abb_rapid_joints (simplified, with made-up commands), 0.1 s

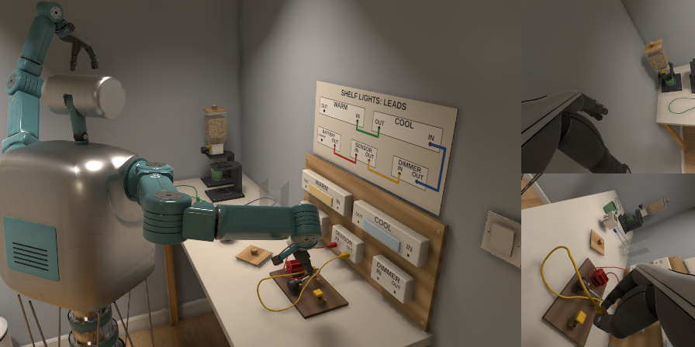R joints 89 146 -92 90 139 -69 -111, 83 -665 148, 22 -30 -93, 81 59 0, 3, tips 16 34 124, 16 59 125, 6 45 63. L joints 146 33 -70 45 78 -115 12, 480 342 585, 0 0 -100, -100 0 0, 96, tips 15 12 123, 21 -106 124, 4 -106 125. Torso joints 290. Base. Camera -745 -841 706, 88 32 -34, 34 -94 0
T_ROB_R: MoveAbsJ [88.6,146.3,-92.3,89.8,139.3,-69.1,-111.1], v10, fine, tool0;
T_ROB_R: g_MoveTo 2.6;
T_ROB_R: Set_thumb [15.9,34.5,123.9];
T_ROB_R: Set_index [15.7,59.1,124.9];
T_ROB_R: Set_middle [6.5,45.1,62.6];
T_ROB_L: MoveAbsJ [146.4,32.9,-70.1,45.4,78.3,-115.3,11.8], v10, fine, tool0;
T_ROB_L: g_MoveTo 96.0;
T_ROB_L: Set_thumb [15.1,12.0,123.1];
T_ROB_L: Set_index [21.2,-105.7,124.2];
T_ROB_L: Set_middle [4.1,-106.2,125.3];
Set_torso [290.5];
Set_base [0.0,0.0,0.0];

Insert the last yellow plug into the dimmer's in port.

T_ROB_R: MoveAbsJ [88.7,146.1,-92.5,89.5,139.2,-69.1,-111.2], v20, fine, tool0;
T_ROB_R: g_MoveTo 0.0;
T_ROB_R: Set_thumb [16.1,41.1,121.8];
T_ROB_R: Set_index [16.8,52.6,122.7];
T_ROB_L: MoveAbsJ [146.5,32.7,-70.1,45.4,78.3,-115.3,12.0], v10, fine, tool0;
Set_base [0.0,-2.1,0.2];
